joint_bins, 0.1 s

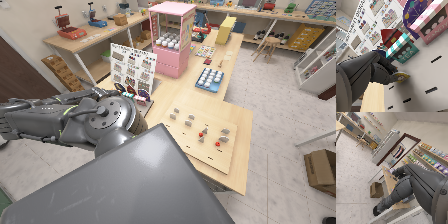R joints 12 103 15 123 78 -57 44, 479 -349 1312, 38 0 -92, 92 0 38, 81, tips 13 -10 103, 18 89 104, 3 90 105, -11 90 102, -24 88 86. L joints 100 141 -129 94 51 -17 23, 89 692 893, -2 18 -98, -72 -68 -11, 2, tips 12 -29 105, 20 -43 106, 5 -45 105, -9 -35 49, -18 -35 45. Torso joints 811. Base. Head 57 54. Camera 91 62 1473, 32 50 -80, 84 -55 0

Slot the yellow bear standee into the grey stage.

128 128 128 128 127 128 128 255 128 128 128 128 128 128 128 128 128 128 128 128 128 128 128 134 134 128 128 113 134 135 19 128 128 128 128 128 128 128 127 128 128 128 128 128 128 128 129 128 128 128 128 128
